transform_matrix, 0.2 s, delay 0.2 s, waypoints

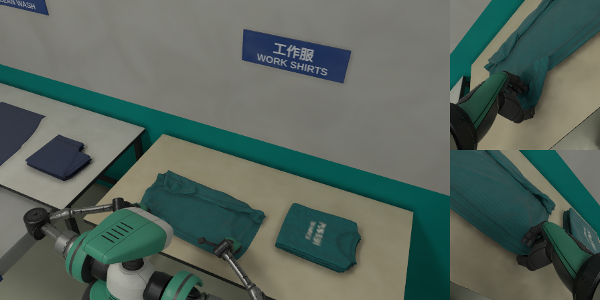R 468 -206 822, 1 0 -100, 100 7 1, 29, tips 15 25 124, 21 69 125, 4 69 125, -13 69 121, -28 72 109. L 450 241 822, 0 1 -100, -98 20 0, 43, tips 15 -18 124, 21 -76 125, 4 -76 125, -13 -77 121, -28 -78 109. Base. Camera -492 -626 2336, 69 32 -65, 44 -90 2
right matrix: -0.074 0.997 0.013 0.468 0.997 0.074 0.004 -0.206 0.003 0.013 -1.000 0.822; gripper: 0.029; thumb: 0.015 0.025 0.124; index: 0.021 0.069 0.125; middle: 0.004 0.069 0.125; ring: -0.013 0.069 0.121; little: -0.028 0.072 0.109
left matrix: -0.199 -0.980 -0.003 0.450 -0.980 0.199 0.006 0.241 -0.005 0.004 -1.000 0.822; gripper: 0.043; thumb: 0.015 -0.018 0.124; index: 0.021 -0.076 0.125; middle: 0.004 -0.076 0.125; ring: -0.013 -0.077 0.121; little: -0.028 -0.078 0.109
base: 0.000 0.000 0.000

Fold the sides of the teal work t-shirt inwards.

right matrix: -0.082 0.997 0.002 0.469 0.997 0.082 -0.003 -0.206 -0.003 0.002 -1.000 0.814; thumb: 0.015 0.024 0.125; index: 0.021 0.068 0.125
left matrix: -0.199 -0.980 -0.002 0.450 -0.980 0.199 0.006 0.241 -0.005 0.003 -1.000 0.817; gripper: 0.042; index: 0.021 -0.076 0.126; ring: -0.013 -0.076 0.121
